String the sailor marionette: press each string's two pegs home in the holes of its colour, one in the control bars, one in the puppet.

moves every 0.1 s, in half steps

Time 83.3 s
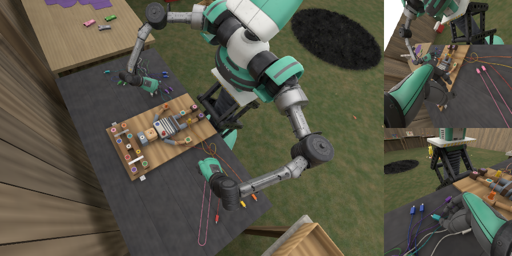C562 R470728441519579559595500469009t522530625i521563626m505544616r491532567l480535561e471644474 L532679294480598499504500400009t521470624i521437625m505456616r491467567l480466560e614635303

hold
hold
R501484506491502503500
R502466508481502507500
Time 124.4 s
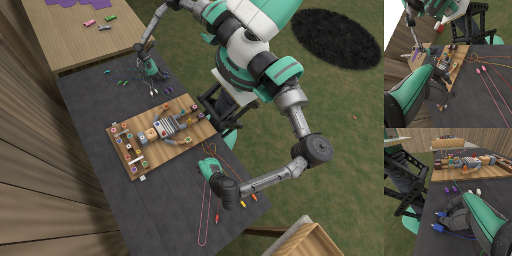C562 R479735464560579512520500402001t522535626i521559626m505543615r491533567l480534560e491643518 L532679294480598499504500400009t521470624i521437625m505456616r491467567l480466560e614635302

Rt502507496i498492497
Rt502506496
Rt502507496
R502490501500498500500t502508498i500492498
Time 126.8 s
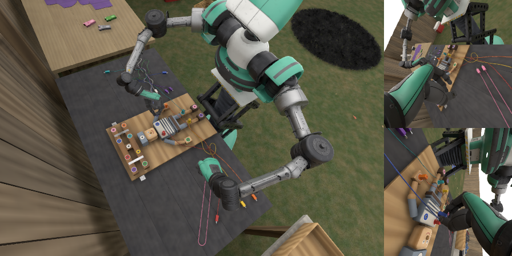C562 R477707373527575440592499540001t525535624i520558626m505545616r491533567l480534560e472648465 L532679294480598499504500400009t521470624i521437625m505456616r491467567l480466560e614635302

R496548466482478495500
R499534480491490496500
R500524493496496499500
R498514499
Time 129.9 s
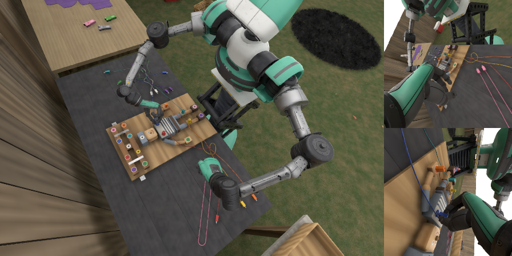C562 R477718369533570437588500547001t525535624i520558626m505544616r491533567l480534560e474656455 L532679294480598499504500400009t521470624i521437625m505456616r491467567l480466560e614635302

hold
hold
hold
hold
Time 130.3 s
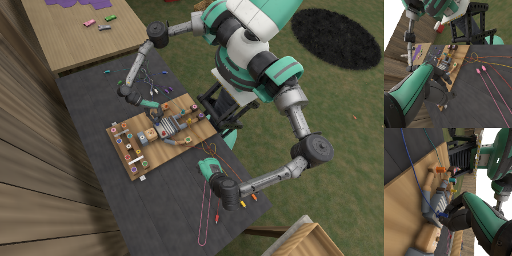C562 R477718370533570437588501547001t525534624i520557626m505544616r491533567l480534560e474656456 L532679294480598499504500400009t521470624i521437625m505456616r491467567l480466560e614635302

hold
Rt500495500i500504500
Rt499492500
Rt500493499i499504500m500501501
R502502501t500496500i500503501m500502502
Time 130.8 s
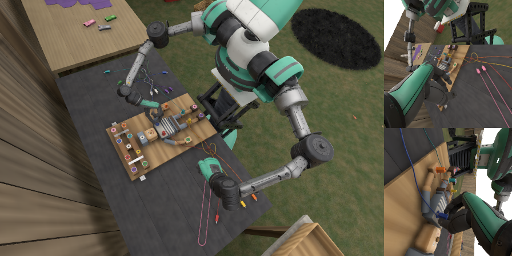C562 R478718370533570437588501547009t524528624i520561626m505544615r491533567l480534560e474656456 L532679294480598499504500400009t521470624i521437625m505456616r491467567l480466560e614635302

Rt500501500i500501500
Rt500503500m500503503
Rt500503500i500499500m499504503
hold
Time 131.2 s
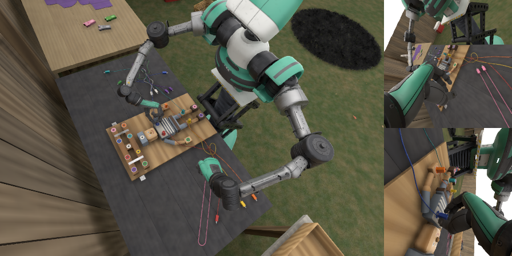C562 R478718370533570437588501547009t525529624i520562626m505544616r491533567l480534560e474656456 L532679294480598499504500400009t521470624i521437625m505456616r491467567l480466560e614635302

hold
hold
R502506501m500502501
R501508503m501501500
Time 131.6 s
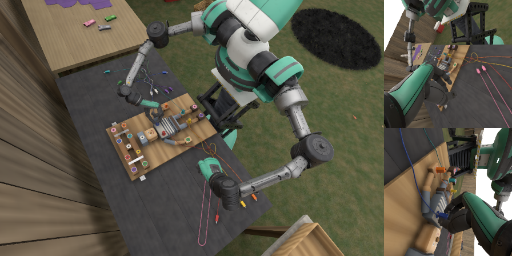C562 R478718370533570437588501547008t525530624i520561626m504545616r491533567l480534560e474656456 L532679294480598499504500400009t521470624i521437625m505456616r491467567l480466560e614635302

R502512504m501500500
R502512504
R501514503m500502503
R499516502t500501500m499504506
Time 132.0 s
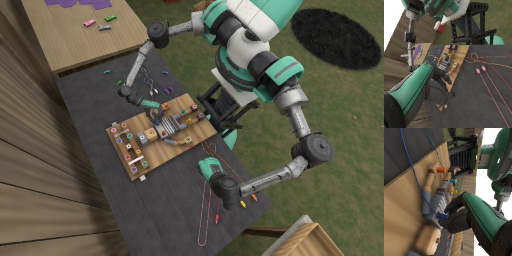C562 R478719370533570437588501547007t525530624i520561626m505542614r491533567l480534560e474656456 L532679294480598499504500400009t521470624i521437625m505456616r491467567l480466560e614635302

R500518500t500502500m498507507
R503516499t500501500m497508508
R504518498m497510508
R504520498m498513509
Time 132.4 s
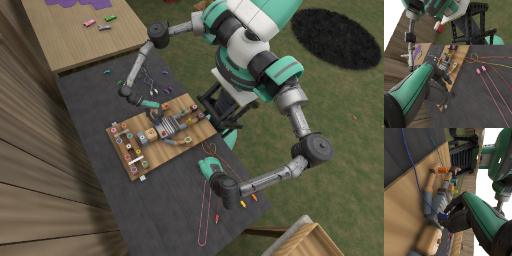C562 R478720370533570436588501547006t525530624i520561626m505542615r491533567l480534560e474657456 L532679294480598499504500400009t521470624i521437625m505456616r491467567l480466560e614635302

R504522498m500515510
R504518498m501517511
R497498501m502518511
R491480503t499501500m504519511
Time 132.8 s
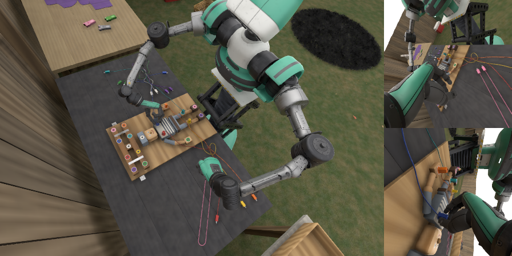C562 R478720370533570436588501547008t525530624i520561626m505546617r491533567l480534560e474657456 L532679294480598499504500400009t521470624i521437625m505456616r491467567l480466560e614635302

R491478503m502517509
Rm499505503
Rm497490494
Rt499499500i501500499m498485492
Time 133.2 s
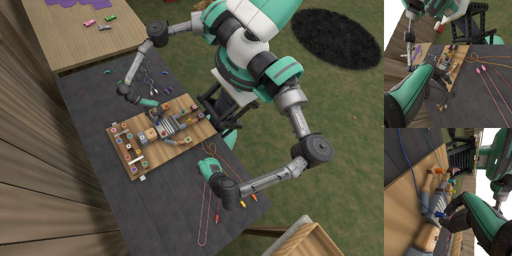C562 R477717371533570437588500547014t524531624i520562626m506559625r491533567l480534560e474655457 L532679294480598499504500400009t521470624i521437625m505456616r491467567l480466560e614635302

Rm500489493
R497494505m500494496
R493482514i500501500
R488462526e491474525
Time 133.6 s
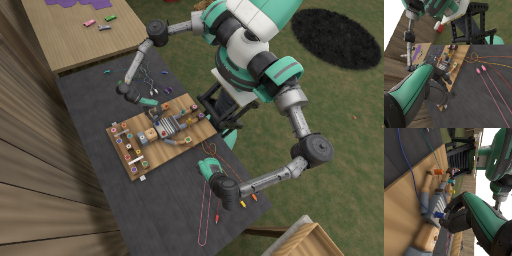C562 R476716372533571437588500547008t523530624i521562626m505545616r491533567l480534560e474655458 L532679294480598499504500400009t521470624i521437625m505456616r491467567l480466560e614635302

R485444531t499500500i500501500
R486434529
R491434521
R495444511
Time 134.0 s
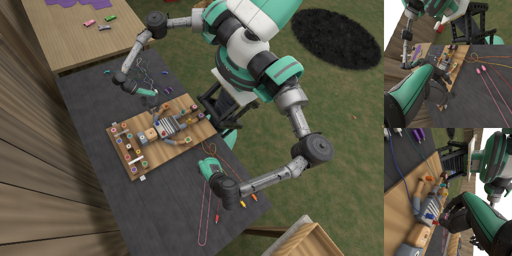C562 R474705377533570437588501547008t522530624i521563626m505545616r491533567l480534560e472648464 L532679294480598499504500400009t521470624i521437625m505456616r491467567l480466560e614635303

R497458505
R498474503
Rt499500500
hold
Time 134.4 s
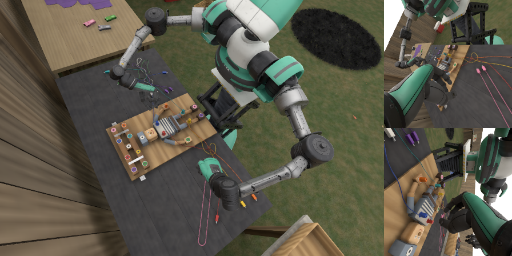C562 R473698378533570437588500547008t522530624i521563626m505545616r491533567l480534560e471646466 L532679294480598499504500400009t521470624i521437625m505456616r491467567l480466560e614635302

hold
hold
R504500498
R508498491498502496500
R515496484494506491500
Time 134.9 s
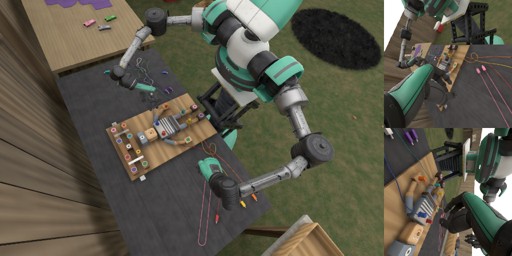C562 R474697377534569436589499546008t521530624i521563626m505545616r491533567l480534560e471646466 L532679294480598499504500400009t521470624i521437625m505456616r491467567l480466560e614635302

R523494477488510485500
R530490469484512480500
R534484463482516476500e506536509
R537476458478520471500e508544513
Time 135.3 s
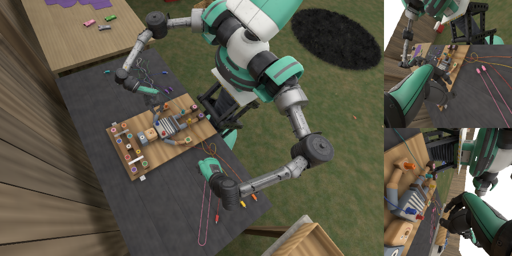C562 R480695370536557426592491538008t521530624i521563626m505545616r491533567l480534560e472651467 L532679294480598499504500400009t521470624i521437625m505456616r491467567l480466560e614635302

R534470455477526466500e512550518
R530460455476530460500e514550519
R521454457476534456500e518554524
R508448462477538451500e521560526
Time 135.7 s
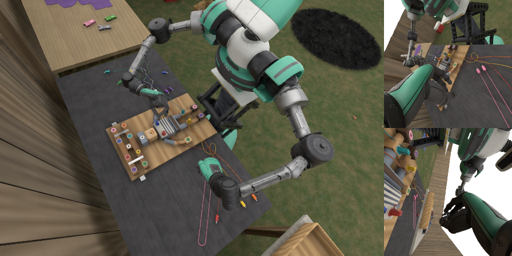C562 R485686360531535412593470521008t521530624i521563626m505545616r491533567l480534560e475661470 L532679294480598499504500400009t521470624i521437625m505456616r491467567l480466560e614635303

R492444468479542445500e527562532
R474442478479546441500e532562535
R456444490484548437500e537562541
R436452506486550434500e542562545
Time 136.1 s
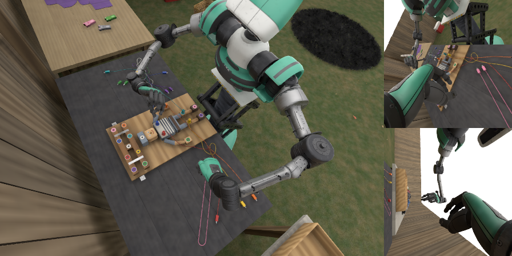C562 R480675355514517403580441502008t521530624i521563626m505545616r491533567l480534560e481672477 L532679294480598499504500400009t521470624i521437625m505456616r491467567l480466560e614635302

R419462521490550431500e549558549
R406476537494552429500e553554554
R398492553498550427500e558550557
R394512569502550425500e561544560
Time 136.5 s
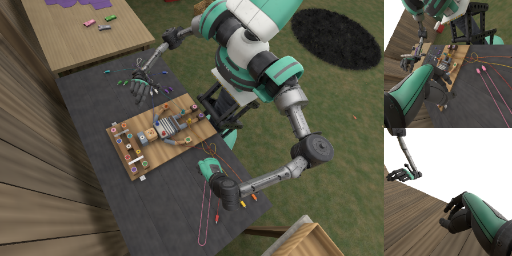C562 R459670363484514402534408481008t521530624i521563626m505545616r491533567l480534560e490683487 L532679294480598499504500400009t521470624i521437625m505456616r491467567l480466560e614635302

R397526583503546426500e565536562
R406540596506544425500
R419552605510540427500
R435560610511536428500
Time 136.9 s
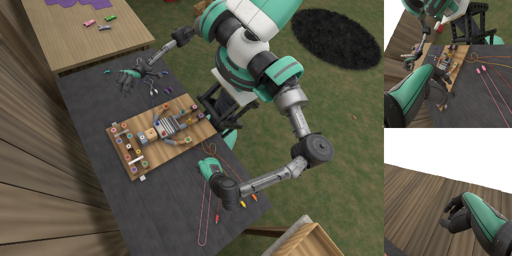C562 R441679383468532411479406473008t521530624i521563626m505545616r491533567l480534560e503688500 L532679294480598499504500400009t521470624i521437625m505456616r491467567l480466560e614635302

R451564611512532431500
R468566611512528434500
R484564607515524438500
R501560601515520441500e557482555
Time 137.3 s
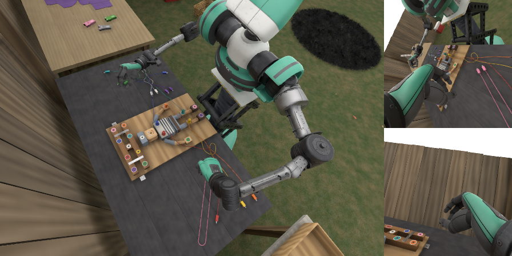C562 R435693405472554421436428473008t521530624i521563626m505545616r491533567l480534560e515687513 L532679294480598499504500400009t521470624i521437625m505456616r491467567l480466560e614635302

R515552594516516443500e555478551
R528546585515512448500e550474547
R536540576515508452500e543470543
R543534566515504455500e538468540
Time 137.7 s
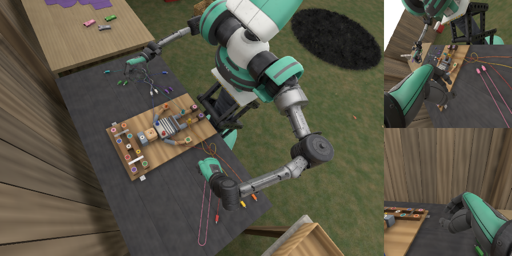C562 R442702421488569428413457474008t521530624i521563626m505545616r491533567l480534560e525682523 L532679294480598499504500400009t521470624i521437625m505456616r491467567l480466560e614635302

R546526557515502459500
R547520548515500462500
R547516541515500467500
R546512535513498470500
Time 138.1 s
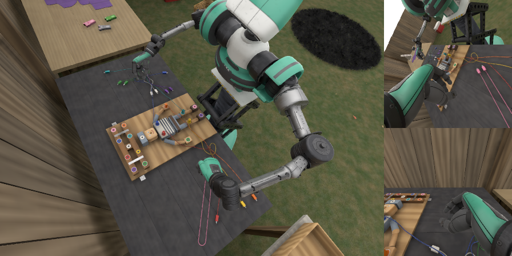C562 R452706431505576436406483472008t521530624i521563626m505545616r491533567l480534560e531675529 L532679294480598499504500400009t521470624i521437625m505456616r491467567l480466560e614635302

R542510530511498476500
R535506523509498479500
R529504517508498484500e507478512
R523502513506498487500e502480511
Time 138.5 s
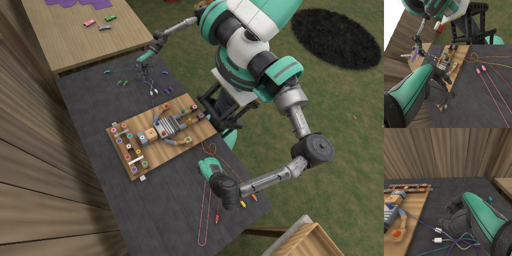C562 R459708436516578440405497470008t521530624i521563626m505545616r491533567l480534560e534671532 L532679294480598499504500400009t521470624i521437625m505456616r491467567l480466560e614635302

R514502507503498492500
hold
R503498499501498498500
R500498500
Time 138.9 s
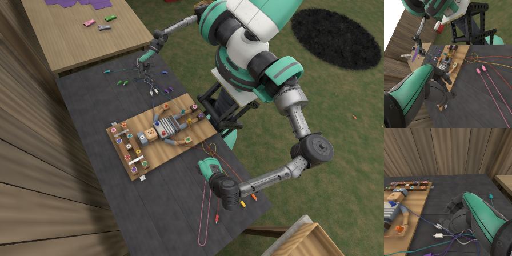C562 R461708436519579441405500469008t521530624i521563626m505545616r491533567l480534560e535669533 L532679294480598499504500400009t521470624i521437625m505456616r491467567l480466560e614635302

hold
hold
R500516500
R500534500
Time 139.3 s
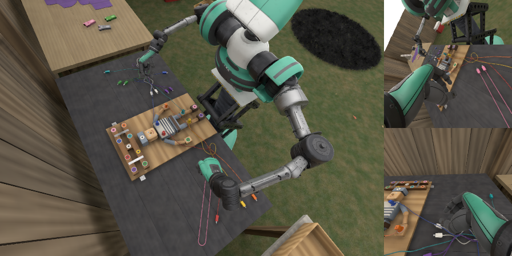C562 R461710436520579441405500469008t521530624i521563626m505545616r491533567l480534560e534669533 L532679294480598499504500400009t521470624i521437625m505456616r491467567l480466560e614635302

R500554500
R500564500
R500566500
R500560500
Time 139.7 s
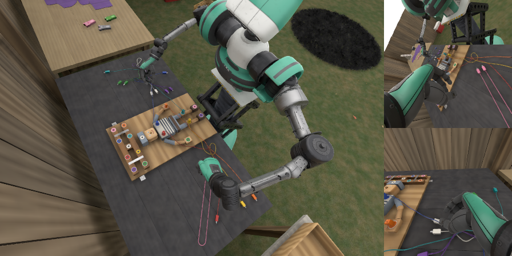C562 R461722436520579441405500469008t521530624i521563626m505545616r491533567l480534560e534671532 L532679294480598499504500400009t521470624i521437625m505456616r491467567l480466560e614635302

R500546500
R500532500
R500516500e498500499
Re499496502
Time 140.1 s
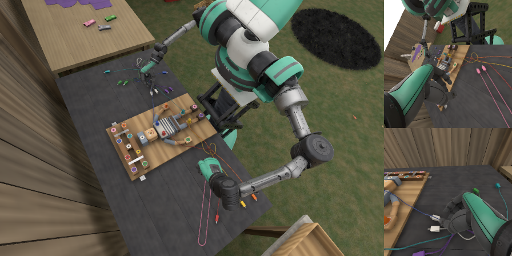C562 R460728436519579441405500469008t521530624i521563626m505545616r491533567l480534560e533673531 L532679294480598499504500400009t521470624i521437625m505456616r491467567l480466560e614635302

hold
hold
hold
R507516486
R513532473500498500500
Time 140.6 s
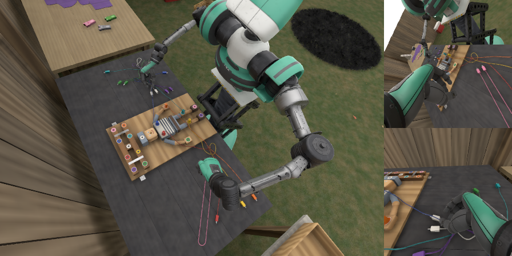C562 R461728436519579442405500469008t521530624i521563626m505545616r491533567l480534560e533673530 L532679294480598499504500400009t521470624i521437625m505456616r491467567l480466560e614635303

R514538468
R508528477
R507518486
R504510493
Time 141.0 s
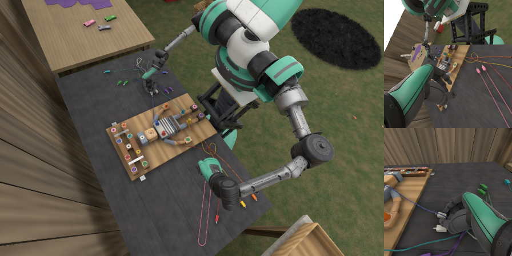C562 R463735431520579442405500468008t521531624i521563626m505544616r491533567l480534560e532678527 L532679294480598499504500400009t521470624i521437625m505456616r491467567l480466560e614635303

R502506497
hold
hold
hold
R504504498
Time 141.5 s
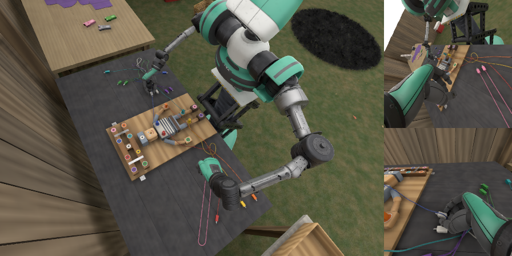C562 R463735430520579442405500468007t521530624i521563626m505543614r491533567l480534560e532678527 L532679294480598499504500400009t521470624i521437625m505456616r491467567l480466560e614635303

hold
R502504497
hold
hold
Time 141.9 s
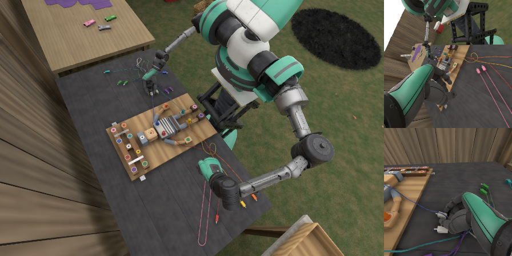C562 R463735430520579442405500468007t521530624i521563626m505542614r491533567l480534560e532679527 L532679294480598499504500400009t521470624i521437625m505456616r491467567l480466560e614635303

R503502499
hold
Rt500505500i500496500
hold
Ri500496500
Rt500503500i500496499
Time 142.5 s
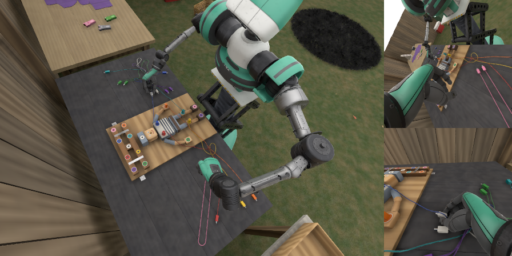C562 R463735430520579442405500468002t521534625i521560626m505542614r491533567l480534560e532679527 L532679294480598499504500400009t521470624i521437625m505456616r491467567l480466560e614635303

Rt499504500
Rt499506500
Rt500507500i500496500
Rt501507499
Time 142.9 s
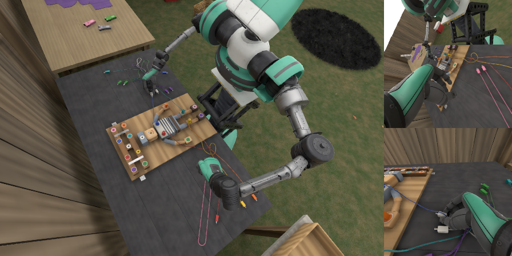C562 R463735430520579442405500468001t521535626i521560626m505543614r491533567l480534560e532679527 L532679294480598499504500400009t521470624i521437625m505456616r491467567l480466560e614635303

Rt501507498
Rt502506497i500492498
hold
hold
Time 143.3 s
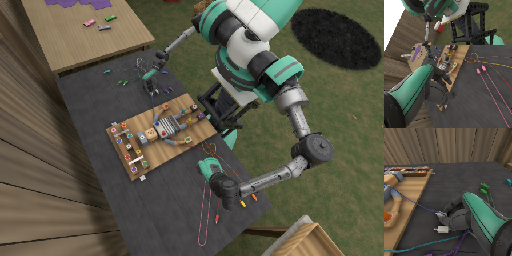C562 R463735430520579442405500468001t522535625i522559627m505543614r491533567l480534560e532679527 L532679294480598499504500400009t521470624i521437625m505456616r491467567l480466560e614635303

hold
hold
R501480496502496501500
R502458487505492503500
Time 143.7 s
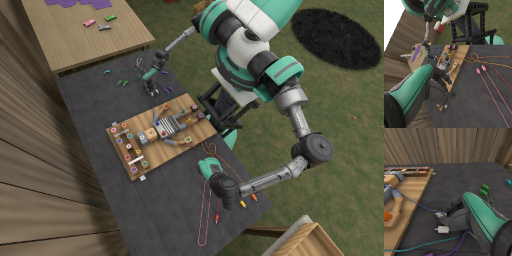C562 R463733429520579443406500467001t523535625i522559627m505544615r491533567l480534560e532678527 L532679294480598499504500400009t521470624i521437625m505456616r491467567l480466560e614635302

R499438468514476507500
R499432451526460512500
R496432437531448518500
R496438433533444522500e386468463
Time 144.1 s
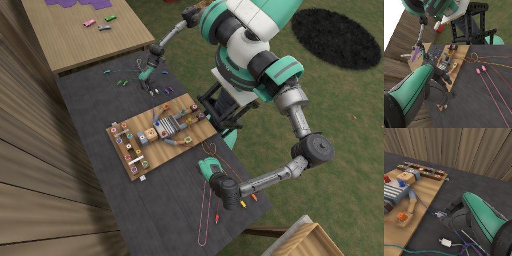C562 R463721420525590464418499442002t523535625i522559627m505544616r491533567l480534560e516672526 L532679294480598499504500400009t521470624i521437625m505456616r491467567l480466560e614635303

R499440430533442526500e407504441
R500442423528440530500e422530422
R502448417526440534500e431538409
R502458413522440536500
